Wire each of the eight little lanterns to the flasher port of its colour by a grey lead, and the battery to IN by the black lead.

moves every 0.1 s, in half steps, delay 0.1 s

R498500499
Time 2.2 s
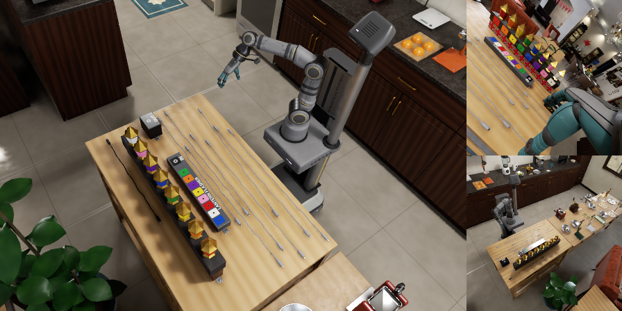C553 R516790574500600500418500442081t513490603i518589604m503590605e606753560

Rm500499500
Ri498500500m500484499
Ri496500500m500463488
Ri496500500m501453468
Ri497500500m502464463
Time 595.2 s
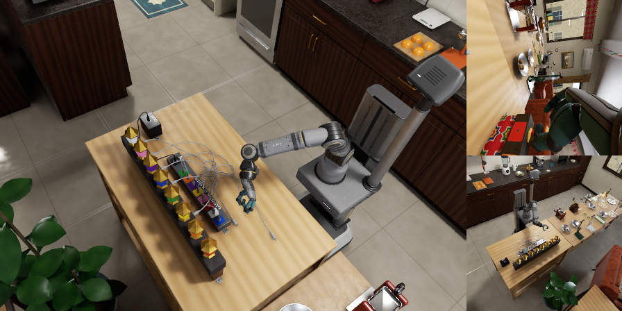C553 R529812419455577454543473414015t514520591i514558592m505537563e610761472

R527518504496528462500
R527518504497526461500
R527518504497526461500
R527518504497526461500
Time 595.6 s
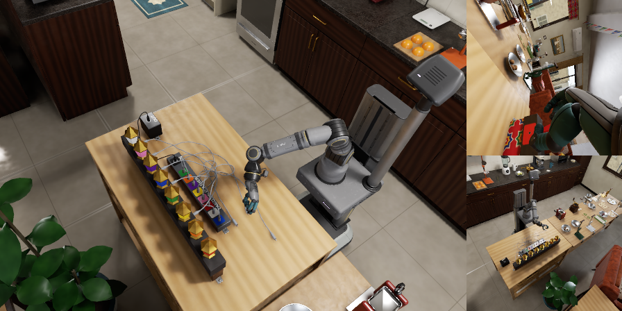C553 R533816420464584458524465409015t514520591i514558592m505537563e614758474

R527516504496528462500
R527518504496528462500
R527518504496528462500
R527520504497526461500
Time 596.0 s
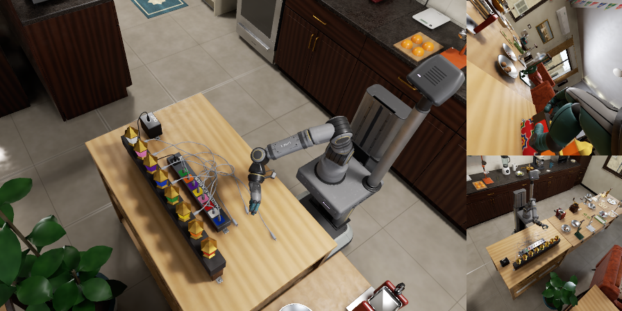C553 R539819421479590461498460408015t514520591i514558592m505537563e617756476

R526518506497526461500
R526518506497526461500
R527518504496528462500
R527520504496528462500
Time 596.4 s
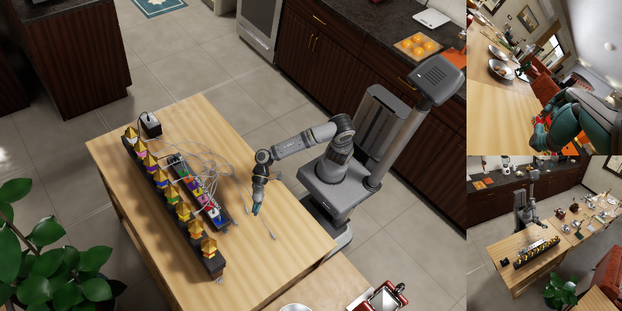C553 R544823422494592462474461411015t514520591i514558592m505537563e619755477

R527520504496528462500
R526520506497526461500
R526520506497526461500
R526520506497526461500
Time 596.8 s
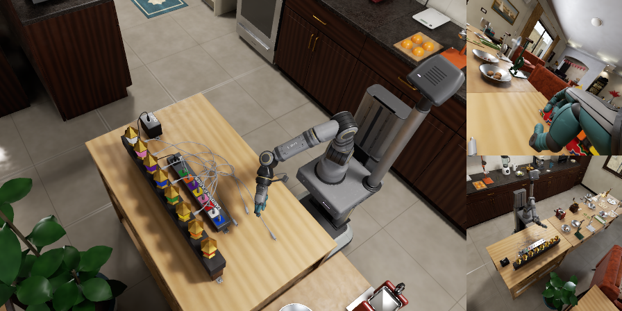C553 R549825422506591460455466417015t514520591i514558592m505537563e621754479

R527520504496526462500
R527520504496526462500
R526522506498528463500
R526524506499528462500
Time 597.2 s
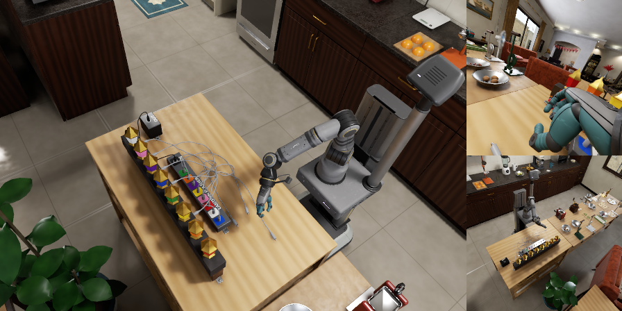C553 R554829423520587456436477427015t514520591i514558592m505537563e623753481

R525532503498526463500
R524544501496526462500
R524566496496524467500
R520582492497522470500
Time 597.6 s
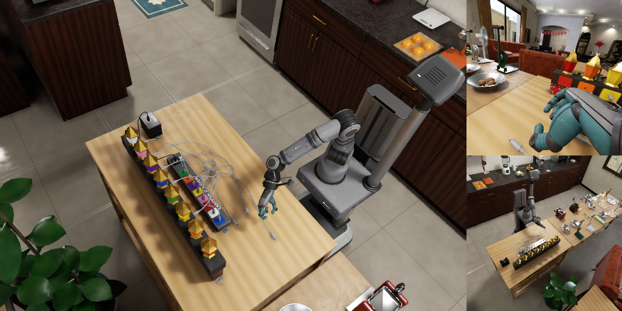C553 R559834423531581450422492438015t514520591i514558592m505537563e624753481

R516594490498516477500
R510592489498514481500e463536435
R507578490498510486500
R506558492
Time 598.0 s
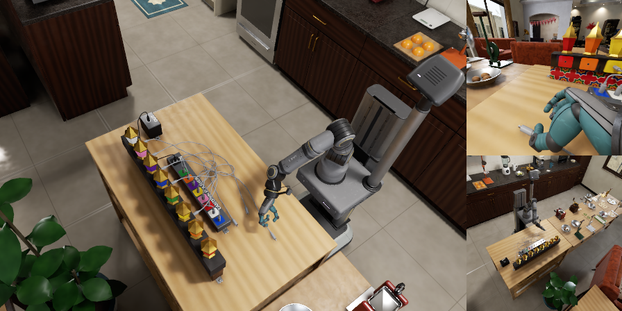C553 R562848422537575445415504447015t514520591i514558592m505537563e618757473

R503534495500504496500
hold
hold
hold
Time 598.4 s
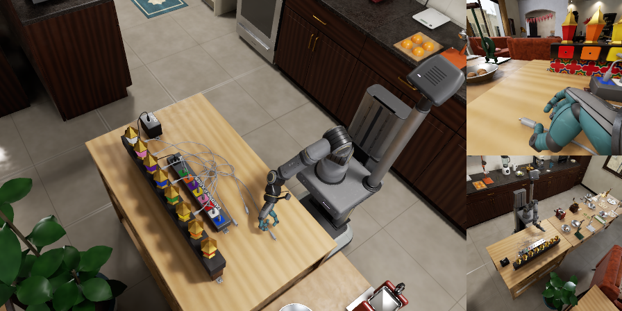C553 R563856420538573444414507450015t514520591i514558592m505537563e615761467

R505508494t500501500
R510516485t500501500i500499499
R517530475
R518536473499502497500
R514536480
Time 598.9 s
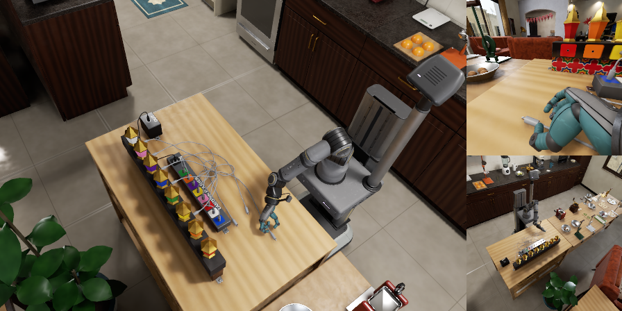C553 R564858419538573444414507450014t514521591i514558592m505537563e615762465

R508530488
R502518496500500500500
R500510500
R500504500m501500500
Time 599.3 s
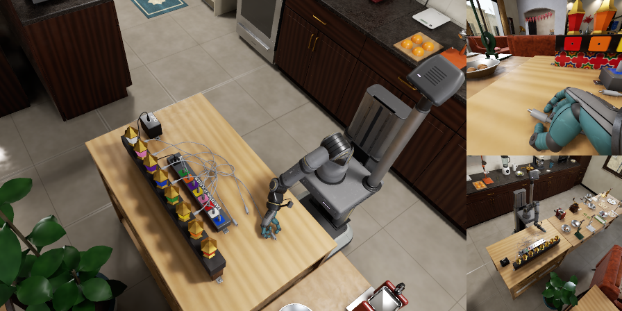C553 R566864416539573443413508451014t514521591i514558591m505537562e613765462

hold
Ri500500501
Rt500505500i500496501
hold
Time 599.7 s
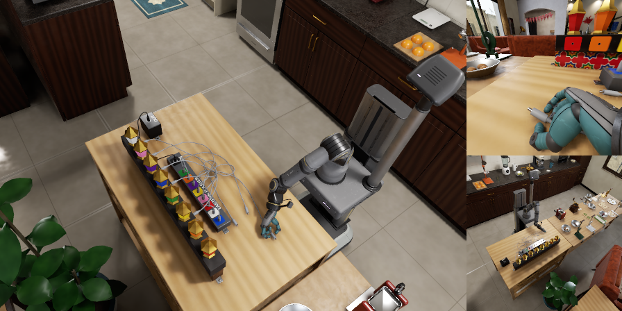C553 R566864415538573443413507451013t514521591i514557591m506537562e613765462

Ri500495500
Ri501495500
Ri500495500
Rt500501500i500495500
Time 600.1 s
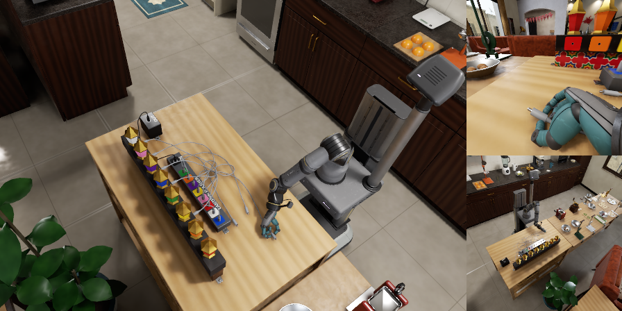C553 R566864415538573443413507451006t514526591i515553591m506537562e613765462

Rt501502500i500501500
Rt500499500i500499500
Rt501502498i501497498m499500500
Rt500505497i501493497m500500497
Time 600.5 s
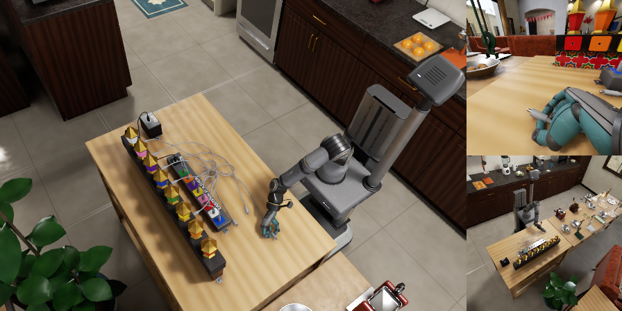C553 R566864415539573443413507451004t514527591i515550591m506537562e613765462

Rt501507496i501492496
Rt501506498i501495498
Rm500500497
hold
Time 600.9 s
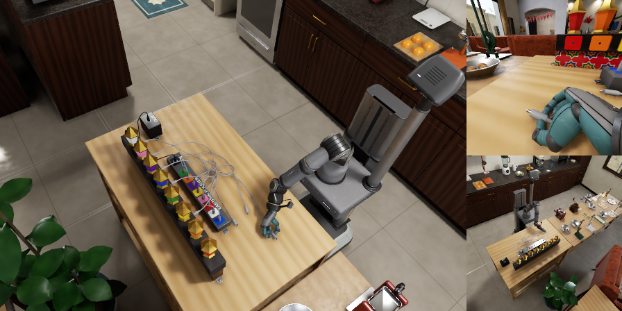C553 R566864415539573443413508451003t515527590i516548590m506537559e613765462

hold
R499486502m500500497
R499474502499498502500t500504498i500497499
R497460501499494511500
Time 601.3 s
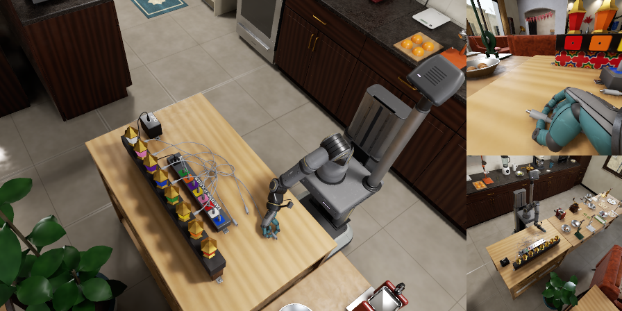C553 R566864415539573443413508451003t515527590i516548591m506537557e613765462

R496456498497490521500m500501498
R495450497496484531500m500501499
R495446497495482538500
R495442497493478541500
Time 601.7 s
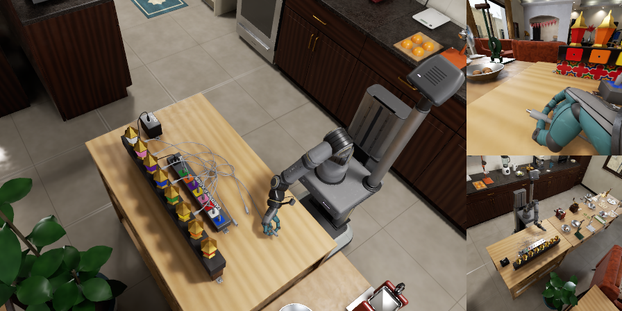C553 R566858415535575444415501448003t514527590i515548591m506537554e616761466

R495442497493478541500
R495444497493478541500
R495442497493478541500
R495442497493478541500
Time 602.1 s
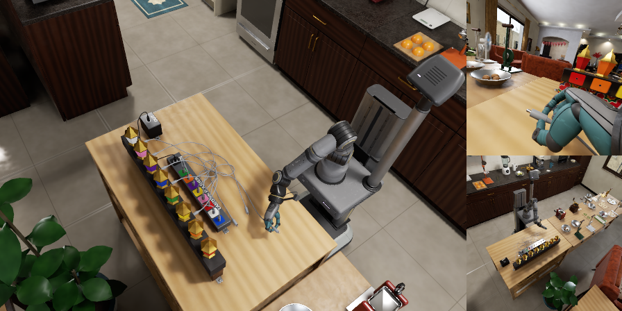C553 R565848415522581445426478437003t514527590i515548591m506538553e620757471

R495442497495478542500
R495444497495478542500
R495444497492478543500
R494444499492478543500
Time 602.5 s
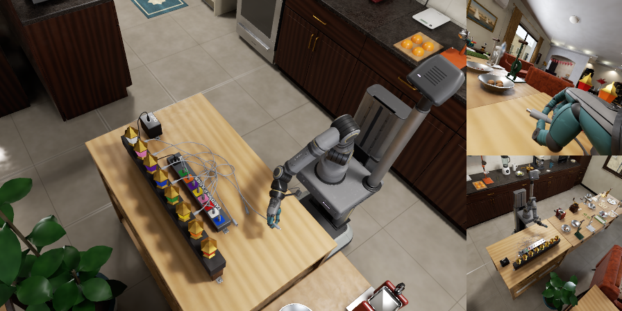C553 R564839414511583445440461430003t514527590i515548591m506538553e623754476

R492444498493478541500
R492448498495480542500
R493450496497480543500
R491458496497480543500
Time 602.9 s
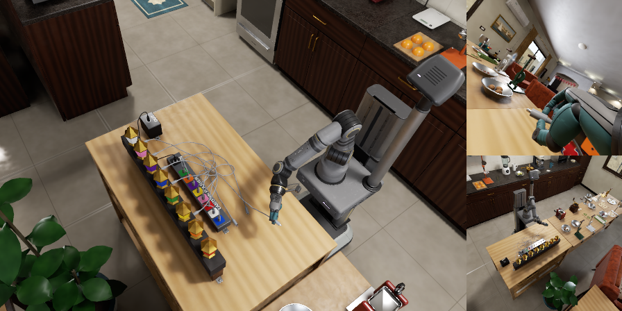C553 R562830414498582442461446425003t514527590i515548591m506538553e625753480

R491462496499480542500
R487468496501480543500
R487472496503482544500
R486478493505484545500
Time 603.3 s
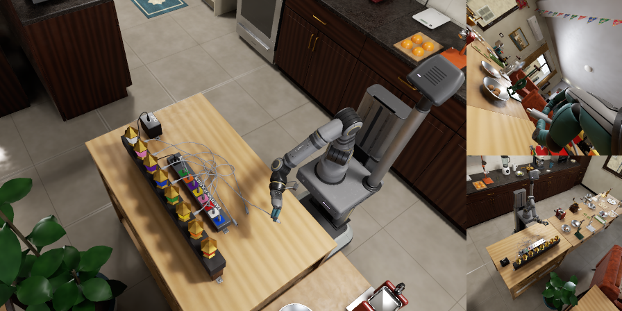C553 R560822413483578440488438422003t514527590i515548591m506538553e626752482

R484484492505484545500
R484488492505484545500
R482490491507484546500e497504483
R482488491507486546500
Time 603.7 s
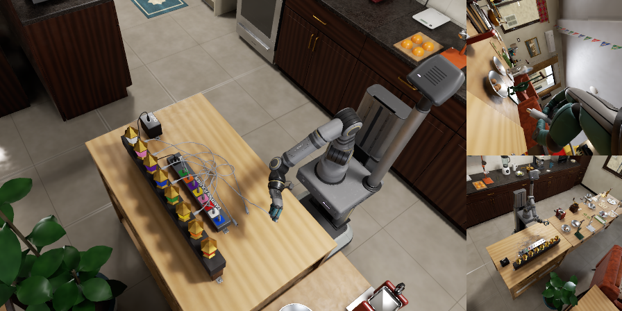C553 R557818412469573440512440421003t514527590i515548591m506538553e625752482

R484488492508486544500
R483488494508486544500
R483490494508486544500
R481490493507484546500
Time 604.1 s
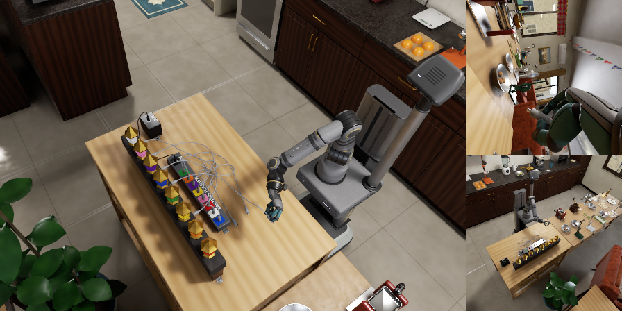C553 R554816410456566440534450420003t514527590i515548591m506538553e625753480

R481490493507484546500
R481490493507484546500
R481492493506486543500
R481492493506486543500
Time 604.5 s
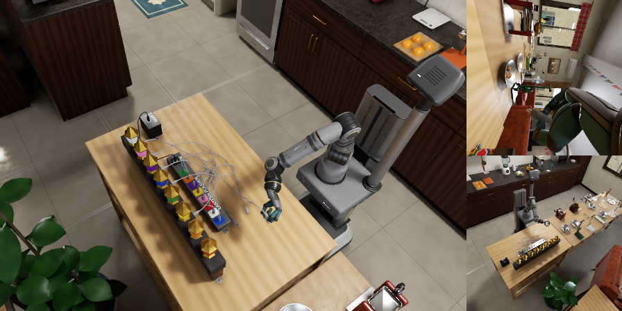C553 R551814409445555437553465423003t514527590i515548591m506538553e624754478

R481494493508486544500
R481496493507484546500
R481496493507484546500
R479498492507484546500
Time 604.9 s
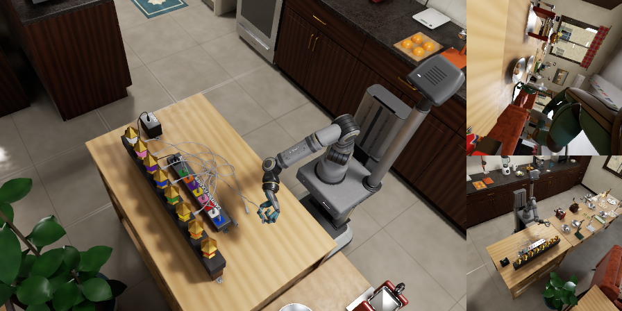C553 R547813407438543434566483427003t514527590i515548591m506538553e622755476

R479498492508486544500
R479500492508484544500
R478500494508484544500
R478500494508484544500
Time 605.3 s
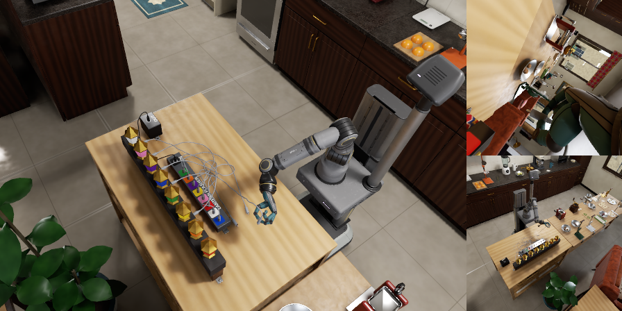C553 R544812406435530430574502432003t514527590i515548591m506538553e620756473

R478500494508486544500
R478500494507484546500e489514477
R477502493507484546500
R477502493507484546500
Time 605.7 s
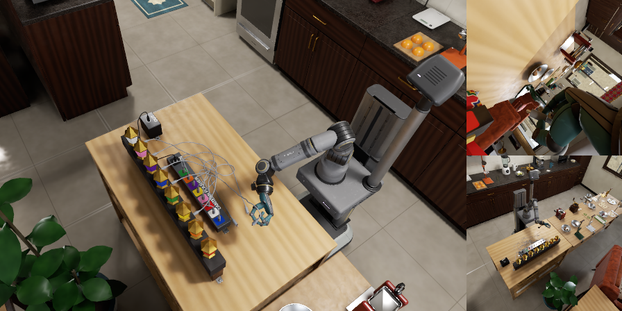C553 R541812405436517425576525440003t514527590i515548591m506538553e618758470

R477500493506484543500
R476500495508484544500
R477502493508484544500
R475504492508484544500
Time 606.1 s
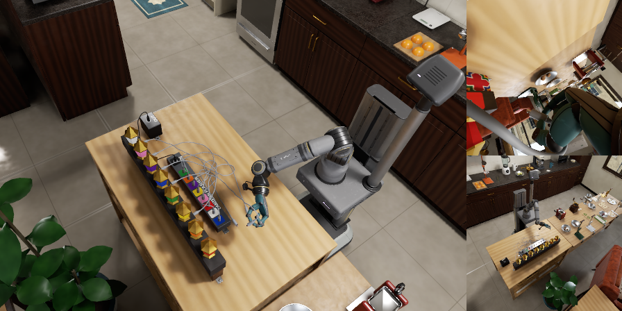C553 R537812403442502419571549450003t514527590i515548591m506538553e616761466

R475506492508484544500
R472508493508484544500
R472510493508484544500
R471512490508484544500
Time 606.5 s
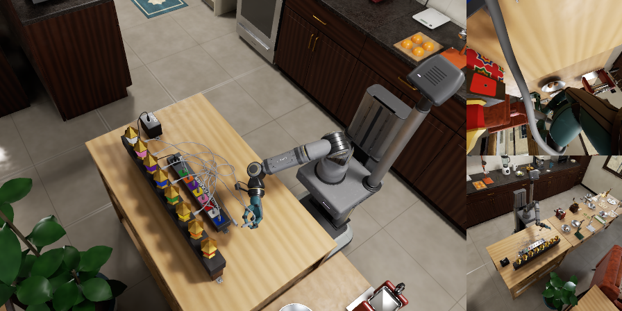C553 R534812402450493414562566458003t514527590i515548591m506538553e613764463

R470512490508484544500
R470514490508484544500
R470516490509484545500
R469516491510484543500
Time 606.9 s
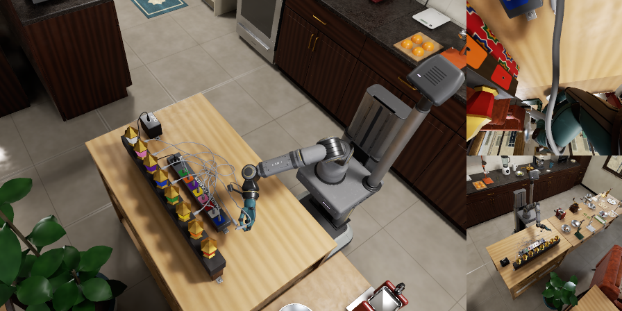C553 R529814400463485408544584468003t514527590i515548591m506538553e609768460

R468518489510484543500
R464532487507484539500
R461548483507486535500
R462566482504490524500
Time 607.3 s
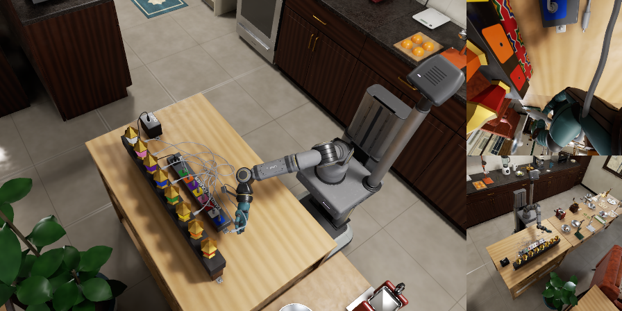C553 R524818397476483404525594477003t514527590i515548591m506538553e604774458

R467574481502496514500
R472574484
R477568484501500503500
R479558488
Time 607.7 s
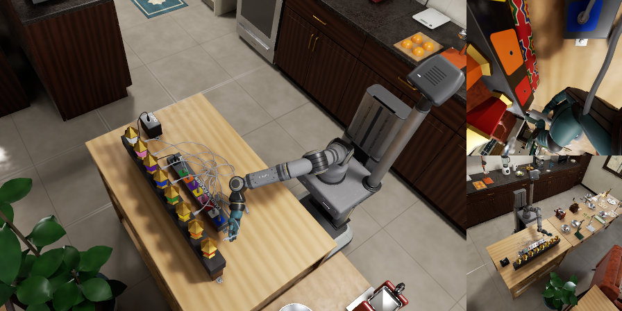C553 R518829394483482403515597479003t514527590i515548591m506538553e597783455

R483548489
R487532494
R493518496
R498508499
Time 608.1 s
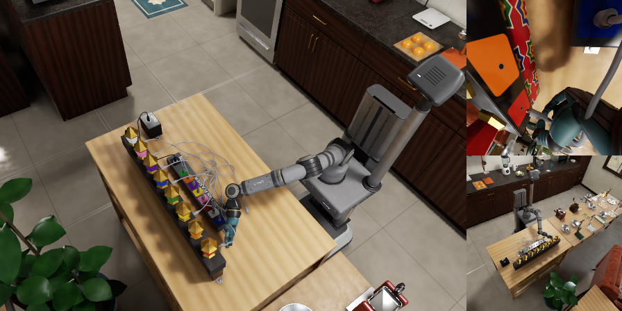C553 R515838392483482403515597480003t514527590i515548591m506538553e593790455

hold
hold
hold
R497498496501498498500
R497496492504496497500
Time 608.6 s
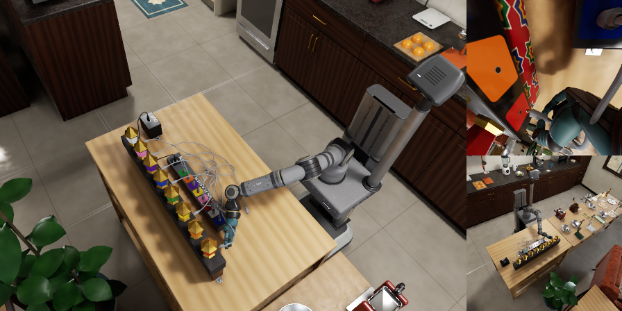C553 R515839392483482403515597480003t514527590i515548591m506538553e593791455

R495496487504494495500
R495494487504492495500
R493496488
R491498491
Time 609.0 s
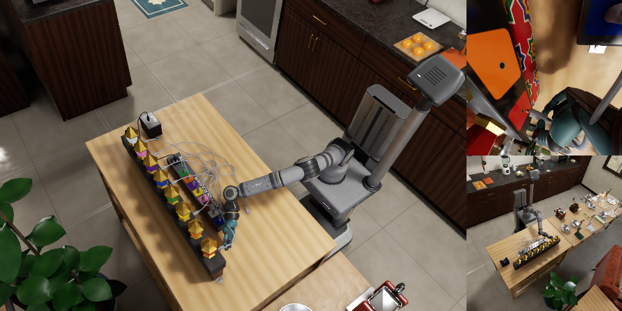C553 R514839390485485402517597482003t514527590i515548591m506538553e592793455

R489498495501498498500
R489500499
R489500504
R490502506t501504499i501495498
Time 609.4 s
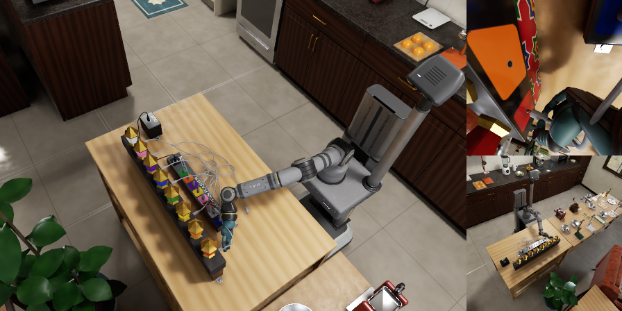C553 R513839389487486402519597483003t514527590i515548591m506538553e590796456

Rt501505498i501494497
Rt502506498i501493497
Rt502507498i501492497
Rt502508497i501492496m500500499
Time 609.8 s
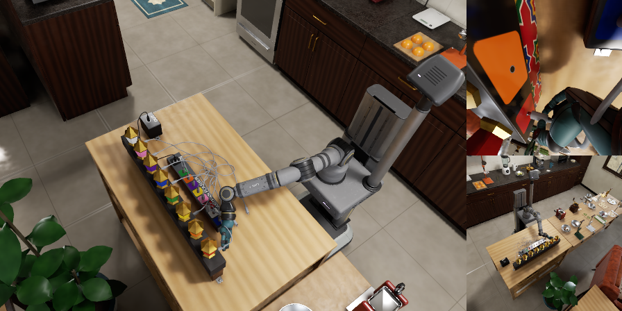C553 R512839389487486402519597484003t514528590i515548591m506538553e589797457

Rt502509496i502491495
Rt503512495i503489494
R496498503501496498500t504520489i504482487m500500501
R496498503502490496500t505526482i506477480
hold
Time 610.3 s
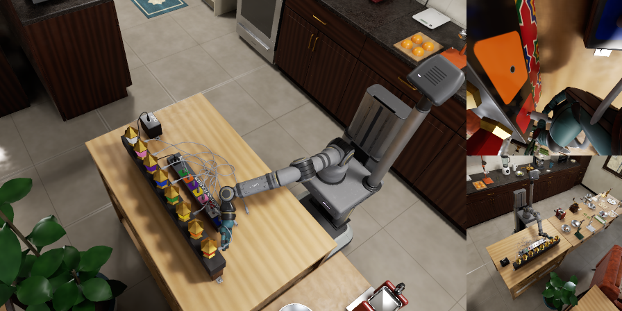C553 R512839389487486402519597484002t514528590i515547591m506538552e589797457

Rt505526481i506476480
R494500499501498498500m500500499
R492500498504498495500t506526481
R488500497
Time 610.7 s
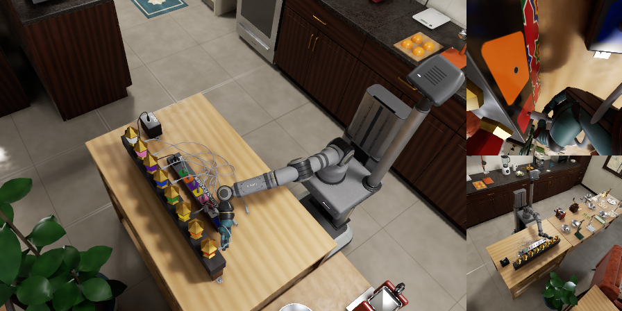C553 R512839390492487401521597485001t513529590i515548591m506538553e587799458

R489500495505498494500
R487500494
R487500494
R487500491
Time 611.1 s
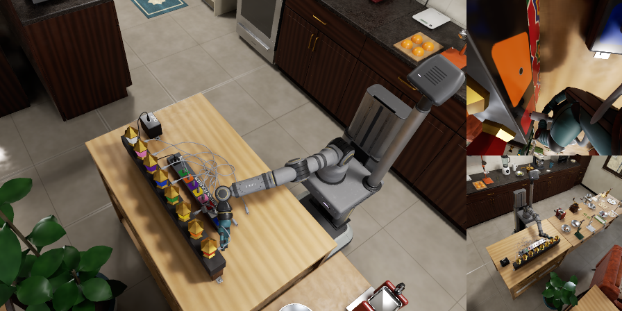C553 R511839389493489401524596488001t512529590i515548591m506538553e584803460

R487500494
hold
hold
hold
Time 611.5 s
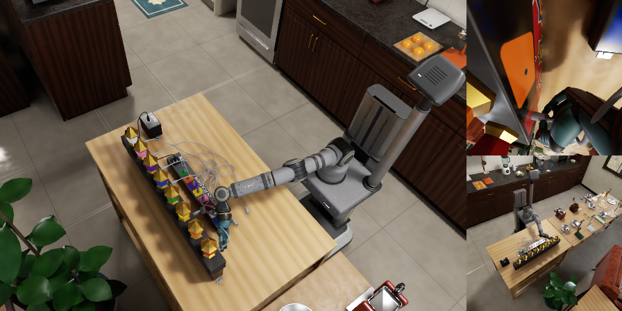C553 R510839388493490401525596488001t511530590i515548591m506538553e583806462

R494500499t509524482i506477481
R497500501t507518489i504483488
R499500502t502507497i501493497
Rt500499500i500500501
Ri500501500
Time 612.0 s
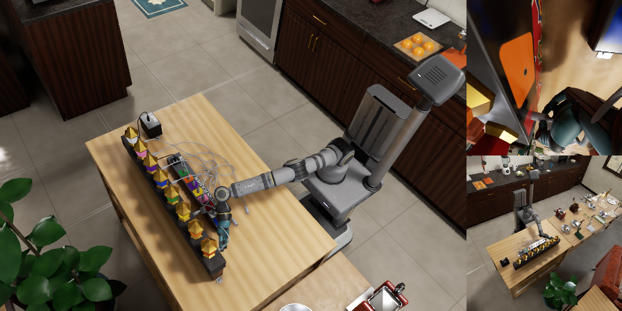C553 R510839388492490401525596488001t511529590i515548591m506538553e584805461

R498500499t500499500i500501500
Rt500498499i500502499
Rt501495500i499506499m500500501
Rt502491501i499510499m500499505
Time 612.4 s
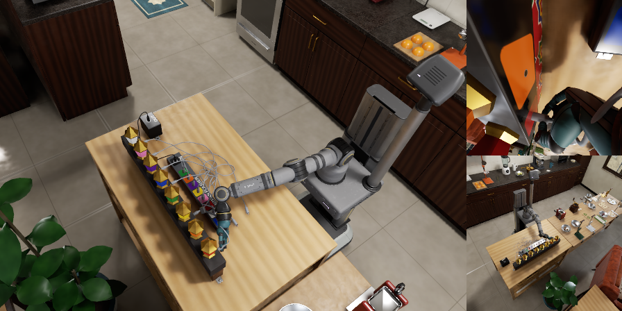C553 R510839388492490401524596488005t510527590i515550592m506538553e584805461

Rt503493500i499507500m500498506
Rt503498500m500499506
R500498504m500500503
R500500518m500500503
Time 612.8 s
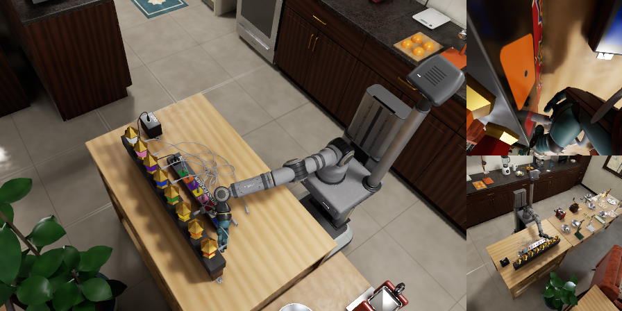C553 R510839388492490401524596488016t513519590i514558591m506536557e583805461

R503498535m499500503
R518484554m499500503
R539462566
R564438569498502499500
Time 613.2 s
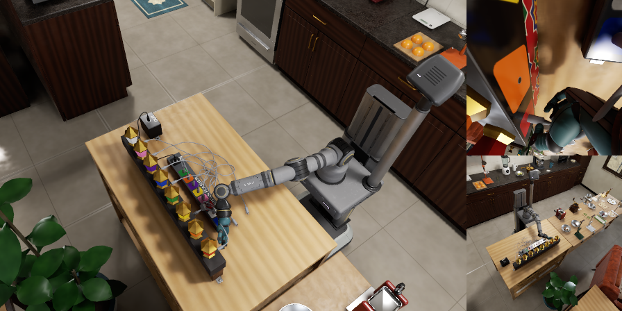C553 R510839393492490401524596488014t514521590i514558591m505536562e585801460

R577426566496506494500e575384488
R568434556491514487500m501500500e569402496
R550452544485522477500
R528470538480528472500
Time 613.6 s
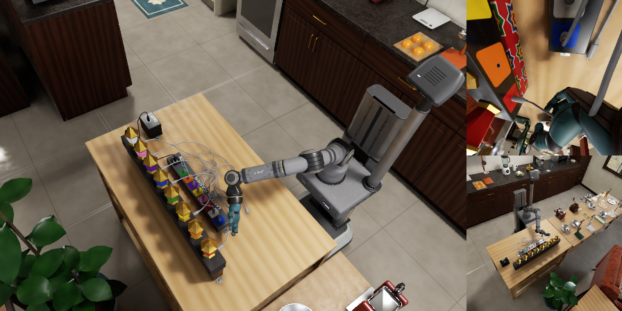C553 R521829403489488401526595485014t515521590i514558591m505536563e596782458

R515480532481530471500
R510486525481532471500
R510488520481532471500
R508488520479534470500t498499500
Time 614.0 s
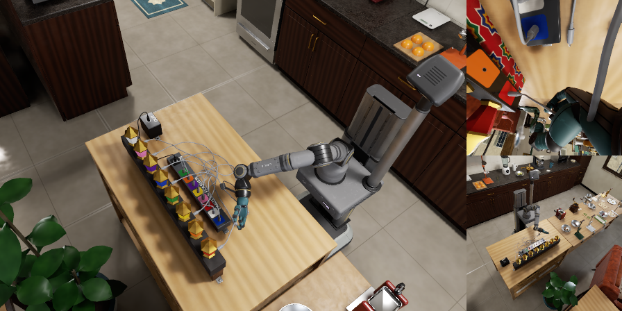C553 R524824408472481406536589471014t515521590i514558591m506536563e602774460

R508486520479534470500t498499501
R508486520479534470500
R509486518481532471500
R507488517481532471500
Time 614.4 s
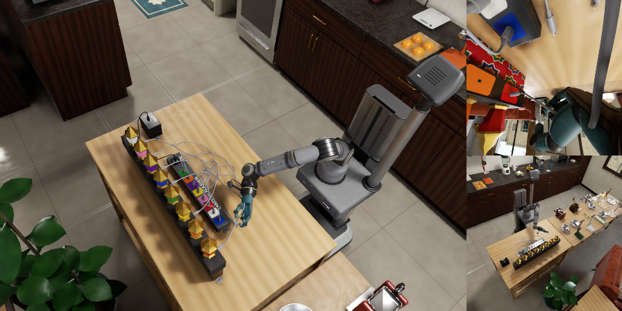C553 R525822411449476417544576451014t514521591i514558591m506536563e606769462

R506488516481532471500
R506488516479532470500
R508488515479532470500t500499499
R508486515479532470500
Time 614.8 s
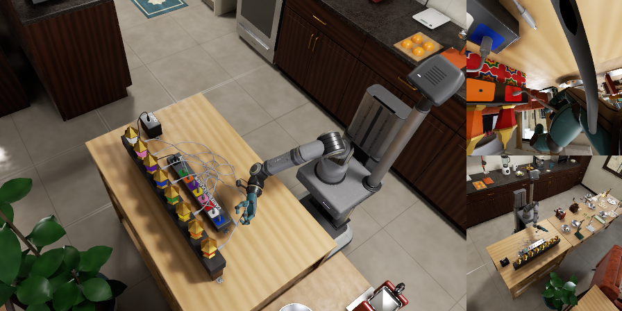C553 R526820414431477432544561435014t513521591i514558591m506536563e610764465

R506486516479532470500t501499499
R506486514479532470500t501500500
R506488514481532471500
R506488514481532471500
